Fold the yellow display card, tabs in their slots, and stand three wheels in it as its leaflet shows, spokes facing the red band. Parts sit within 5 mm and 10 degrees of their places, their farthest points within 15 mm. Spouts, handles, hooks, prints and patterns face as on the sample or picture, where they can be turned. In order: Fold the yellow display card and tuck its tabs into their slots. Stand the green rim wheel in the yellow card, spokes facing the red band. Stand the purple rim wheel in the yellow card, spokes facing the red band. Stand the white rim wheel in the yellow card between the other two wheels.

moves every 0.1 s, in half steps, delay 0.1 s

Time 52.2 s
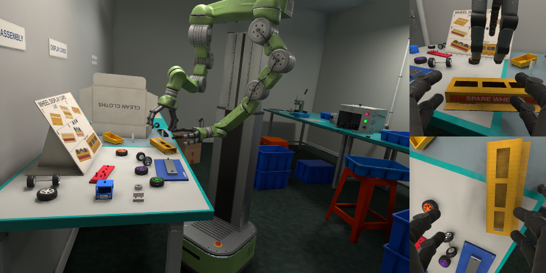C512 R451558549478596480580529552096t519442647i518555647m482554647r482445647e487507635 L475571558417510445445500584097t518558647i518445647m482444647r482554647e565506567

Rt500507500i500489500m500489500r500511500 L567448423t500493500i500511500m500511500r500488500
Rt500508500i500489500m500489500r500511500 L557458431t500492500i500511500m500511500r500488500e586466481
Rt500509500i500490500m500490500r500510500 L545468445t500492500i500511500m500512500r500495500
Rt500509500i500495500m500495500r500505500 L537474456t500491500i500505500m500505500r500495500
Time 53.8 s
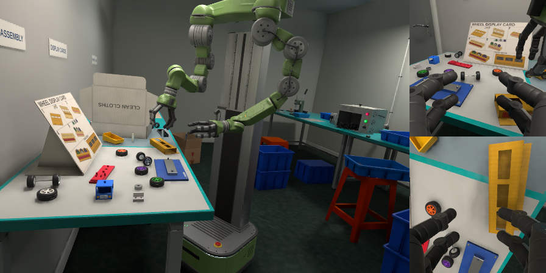C512 R450557550477595481582529549056t519464647i518535647m482536647r482465647e488507634 L492557537415509447447500585056t518536647i518464647m482464647r482536647e599498561

B511523443
B513526436
B514526434
R500500500502500499500 B513524437
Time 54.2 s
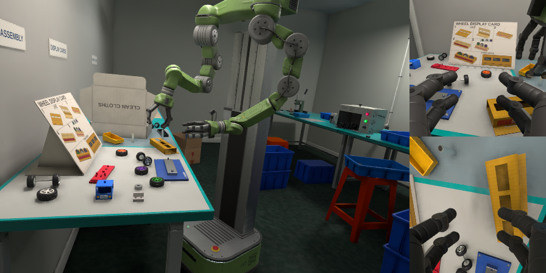C512 R444557555474595485589529535056t519464647i518535647m482536647r482465647e496507632 L483557535408509463463500593056t518536647i518464647m482464647r482536647e594498542

B510521445
B508517457
B505510473
R500498504 B502504489
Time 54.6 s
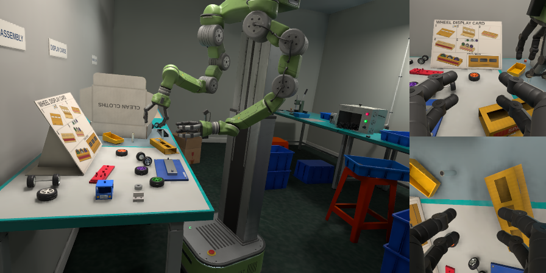C512 R440557561473596490594529521056t519464647i518535647m482536647r482465647e503507629 L475558535403509478477500597056t518536647i518464647m482464647r482536647e585498524

hold
hold
hold
hold
